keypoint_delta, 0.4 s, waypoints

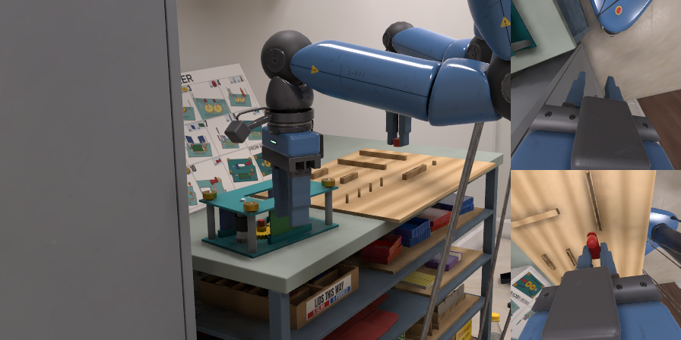R 308 349 1628, -2 100 -3, 76 0 -65, 19. L 41 323 1026, 0 100 0, 39 0 -92, 39. Base. Camera 451, -1 24 97, 100 4 0

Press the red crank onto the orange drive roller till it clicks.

R403476391517500490487501513 L500500500 B500500500
